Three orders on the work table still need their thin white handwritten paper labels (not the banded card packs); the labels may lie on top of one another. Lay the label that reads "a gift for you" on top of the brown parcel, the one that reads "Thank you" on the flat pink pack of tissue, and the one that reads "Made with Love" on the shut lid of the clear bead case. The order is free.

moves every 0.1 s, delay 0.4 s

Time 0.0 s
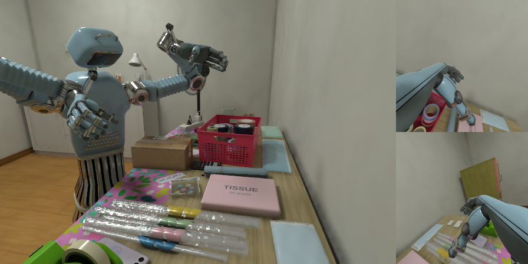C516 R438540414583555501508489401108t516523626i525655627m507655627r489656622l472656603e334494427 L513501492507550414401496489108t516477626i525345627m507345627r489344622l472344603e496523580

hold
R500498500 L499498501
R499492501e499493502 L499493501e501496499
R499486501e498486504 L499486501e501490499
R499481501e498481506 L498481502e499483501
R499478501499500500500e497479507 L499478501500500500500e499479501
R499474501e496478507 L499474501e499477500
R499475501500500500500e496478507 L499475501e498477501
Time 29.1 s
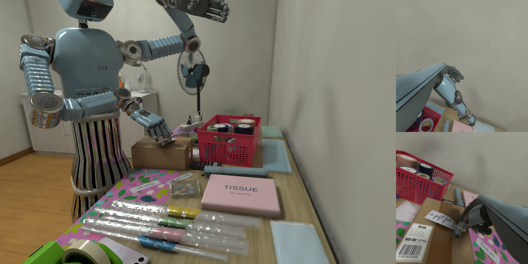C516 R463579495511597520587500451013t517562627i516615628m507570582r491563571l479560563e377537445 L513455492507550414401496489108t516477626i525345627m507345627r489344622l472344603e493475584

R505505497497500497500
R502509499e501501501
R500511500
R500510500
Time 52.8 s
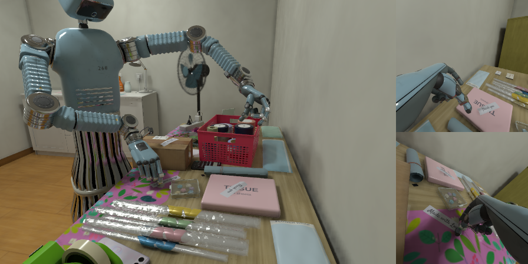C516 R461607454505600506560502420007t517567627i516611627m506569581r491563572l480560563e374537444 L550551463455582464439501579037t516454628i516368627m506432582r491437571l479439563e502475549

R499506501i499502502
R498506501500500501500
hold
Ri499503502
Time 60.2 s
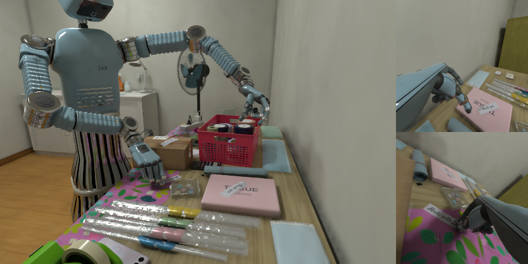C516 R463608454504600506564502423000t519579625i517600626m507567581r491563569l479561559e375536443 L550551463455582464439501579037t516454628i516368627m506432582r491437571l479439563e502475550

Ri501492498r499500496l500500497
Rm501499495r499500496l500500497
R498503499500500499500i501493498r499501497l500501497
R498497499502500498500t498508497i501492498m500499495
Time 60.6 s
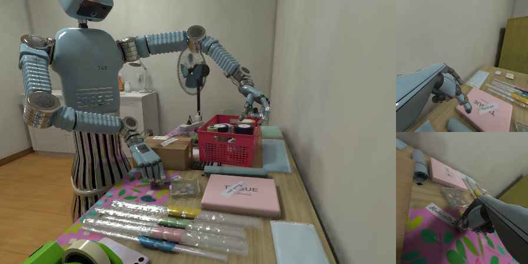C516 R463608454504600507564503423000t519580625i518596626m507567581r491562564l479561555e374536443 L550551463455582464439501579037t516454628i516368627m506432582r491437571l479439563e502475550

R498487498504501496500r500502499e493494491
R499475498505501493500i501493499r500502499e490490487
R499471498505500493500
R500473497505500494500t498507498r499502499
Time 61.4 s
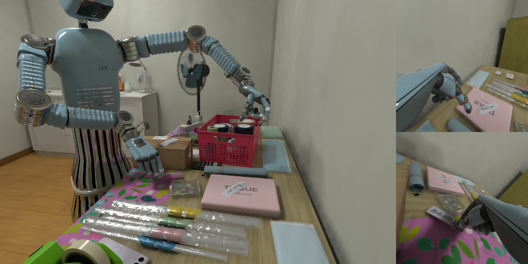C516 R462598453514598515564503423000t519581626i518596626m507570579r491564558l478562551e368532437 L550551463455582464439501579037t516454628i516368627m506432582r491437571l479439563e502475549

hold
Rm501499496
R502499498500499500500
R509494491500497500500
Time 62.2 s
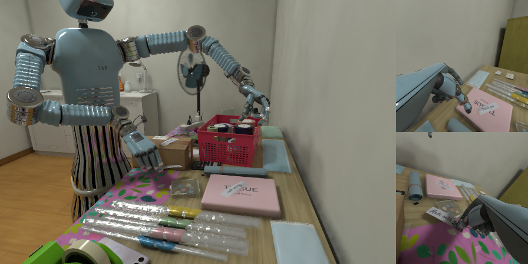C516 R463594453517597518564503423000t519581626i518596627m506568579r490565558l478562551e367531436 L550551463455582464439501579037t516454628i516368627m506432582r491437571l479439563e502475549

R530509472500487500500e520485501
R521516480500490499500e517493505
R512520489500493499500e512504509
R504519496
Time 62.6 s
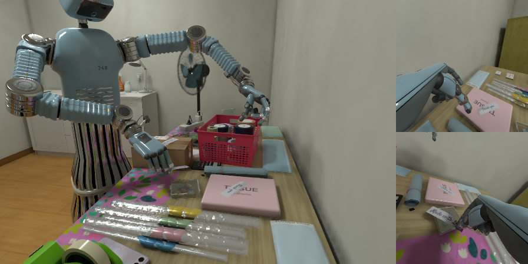C516 R473592443513597520575504434000t519581626i518595627m506567579r490565558l478562551e371523432 L550551463455582464439501579037t516454628i516368627m506432582r491437571l479440563e502475549

R500514500
R499508501
hold
hold
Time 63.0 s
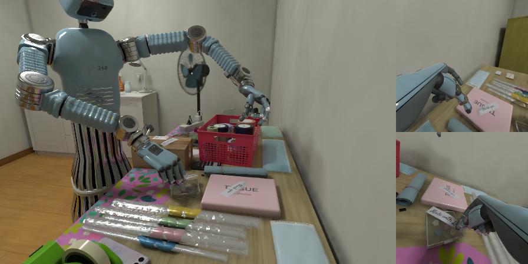C516 R483599433510597522585504447000t519581626i518596627m506567579r490565558l478562551e379521435 L550551463455582464439501579037t516454628i516368627m506432582r491437571l479439563e502475549

Rm501499497
Rt498503499i501497499r500500502l501500501
R500499500t497494501i499507500m501500500l502498504
Rt497487501i498517500m501501502r501497509l502497508
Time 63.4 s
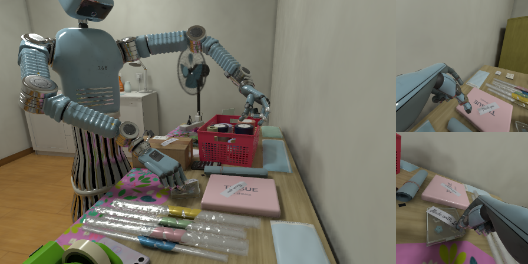C516 R483602433510597522584503447000t519581626i518596627m506567579r490565558l478562551e379523436 L550551463455582464439501579037t516454628i516368627m506432582r491437571l479439563e502475549

Rt498484501i498519501r500499507l501499506
Rt497486501l500500504
Rt498491500i500505500m500501501r500500503l501500502
Rr500500503l501500502
Rt500498501l501500502
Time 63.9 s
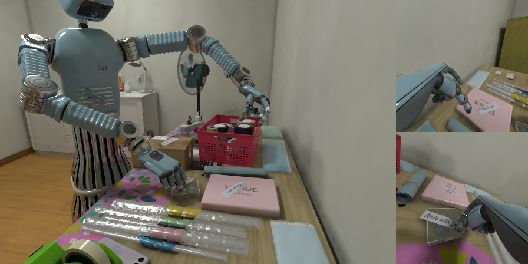C516 R483602433510597522584504447000t519575627i517606627m507567580r491563563l479559557e379522436 L550551463455582464439501579037t516454628i516368627m506432582r491437571l479439563e502475549

Rt500499499r500500503l501501502
Rt500503498r500500503l501501502
hold
hold
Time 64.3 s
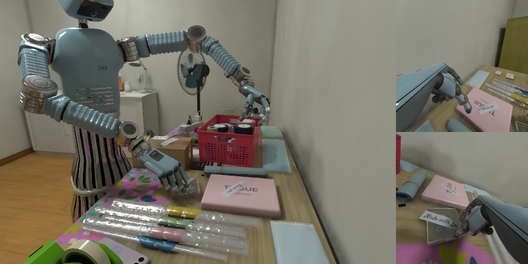C516 R483602433510597522584503447014t516561629i516615627m507569582r491563568l479560560e379522436 L550551463455582464439501579037t516454628i516368627m506432582r491437571l479439563e502475549

hold
hold
hold
hold
R499498500
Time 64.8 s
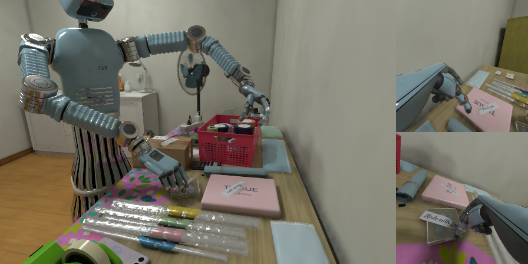C516 R483602433510597522584503447014t517562627i516615627m507570582r491563571l480561563e379522436 L550551463455582464439501579037t516454628i516368627m506432582r491437571l479439563e502475549

R499497500
R500494500499500499500
R501490500497500498500
R504490498495500497500
R508491497494499496500
R509495496494499496500
R509498496494500496500
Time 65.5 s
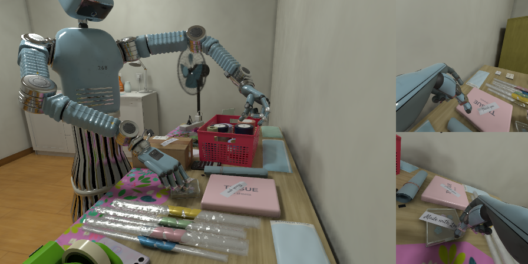C516 R483600433511597521584502447014t517562627i516615627m507570582r491563571l480561563e378522435 L550551463455582464439501579037t516454628i516368627m506432582r491437571l479440563e502475549

R506503497496500497500
R502508498498500498500
R500511499
R500511500
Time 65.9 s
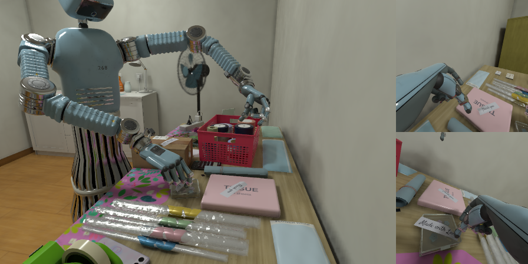C516 R486597431515598513585494448014t517562627i516615627m507570582r491563571l480561563e378524436 L550551463455582464439501579037t516454628i516368627m506432582r491437571l479439563e502475549

R500508501
R500506501
R499504499t499502499
hold
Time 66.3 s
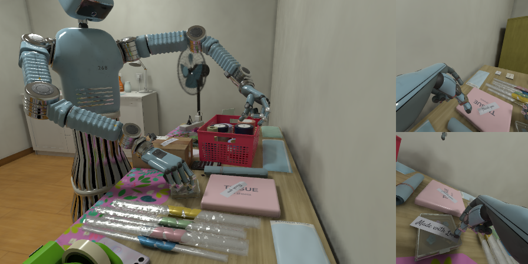C516 R488601430518598509585490448014t517562627i516615627m507570582r491563571l480561563e379529440 L550551463455582464439501579037t516454628i516368627m506432582r491437571l479439563e502475549

R499501500
R499498500
R500492500e500493495
R500487499t498500500e500489492
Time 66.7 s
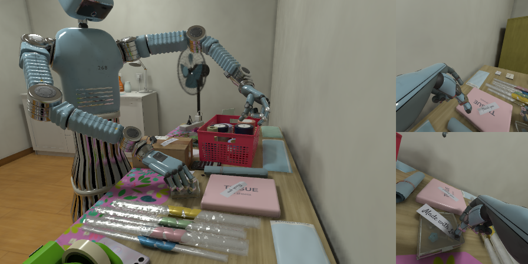C516 R488602430518598510585490448013t517563627i516615627m507570582r491563571l480561563e379530441 L550551463455582464439501579037t516454628i516368627m506432582r491437571l479439563e502475549

R500489499t499500500
hold
hold
hold
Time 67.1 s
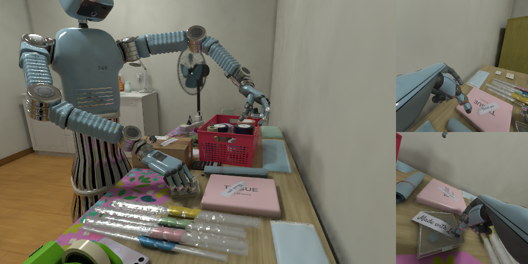C516 R488601430518598510585490448011t517564627i516615627m507570582r491563571l480561563e379528440 L550551463455582464439501579037t516454628i516368627m506432582r491437571l479440563e502475549

R498492501t500491501i500508500
R496484500t500485501i500517500
R492477499502500499500t500485501
R488473500506500499500t499489500
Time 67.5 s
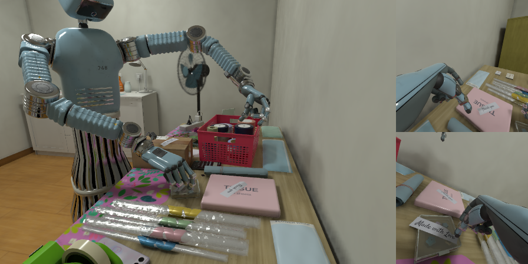C516 R488598430518598509585490448012t517563627i516615627m507570582r491563571l480561563e379526439 L550551463455582464439501579037t516454628i516368627m506432582r491437571l479439563e502475549

R480470499510499497500
R472468498513499496500e465478476
R464470498515499496500e458477477
R461472498516499495500e455478480
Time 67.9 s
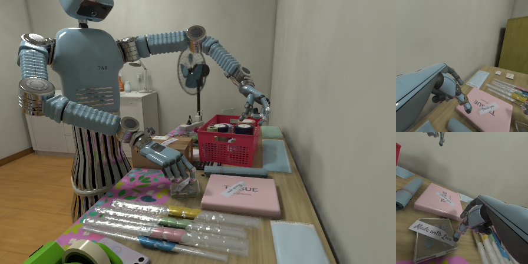C516 R486593430519598510584489448031t517551628i516629627m507569582r491563571l480561563e376523435 L550551463455582464439501579037t516454628i516368627m506432582r491437571l479439563e502475549

R462476499516499495500e456481485
R465480499514499496500
R470485499511499497500
R476490500509499498500
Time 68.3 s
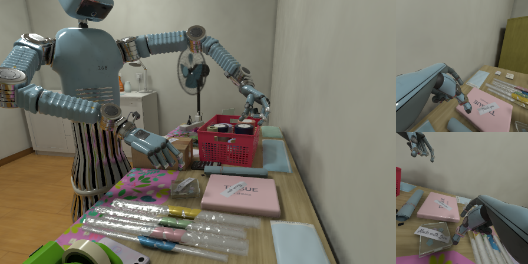C516 R473578431525592529584495447037t517546628i516632627m507569582r491563571l480561563e357513424 L550551463455582464439501579037t516454628i516368627m506432582r491437571l479439563e502475549

R486495500506499499500
hold
hold
hold
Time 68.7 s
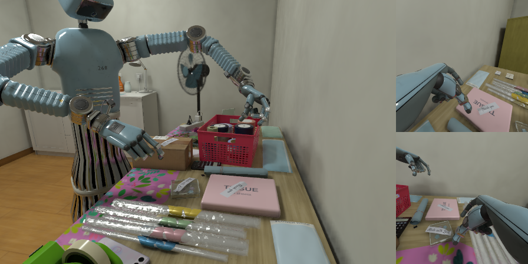C516 R459569431530584545585499447037t517546628i516632627m507569582r491563571l480561563e342507421 L550551463455582464439501579037t516454628i516368627m506432582r491437571l479439563e502475549

hold
hold
hold
hold
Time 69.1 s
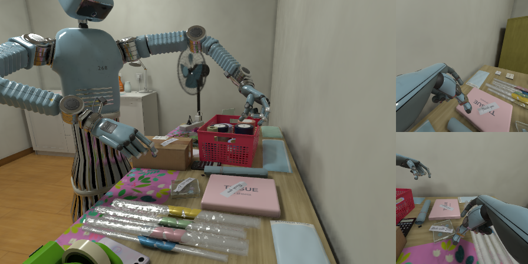C516 R457568431530582549585500447037t517546628i516632627m507569582r491563571l480561563e341506421 L550551463455582464439501579037t516454628i516368627m506432582r491437571l479439563e502475550

hold
hold
hold
hold
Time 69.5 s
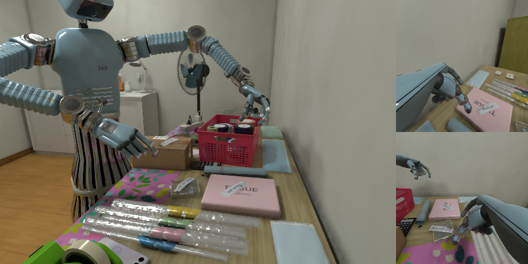C516 R457568431530582549585500447037t517546628i516632627m507569582r491563571l480561563e341506421 L550551463455582464439501579037t516454628i516368627m506432582r491437571l479439563e502475550

hold
hold
hold
hold
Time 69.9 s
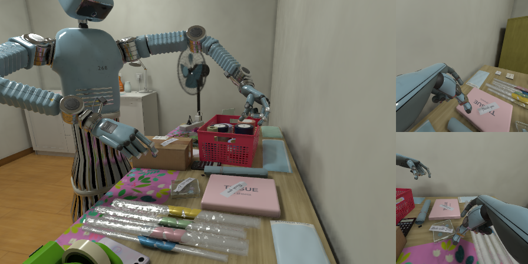C516 R457568431530582549585500447037t517546628i516632627m507569582r491563571l480561563e341506421 L550551463455582464439501579037t516454628i516368627m506432582r491437571l479439563e502475550

done
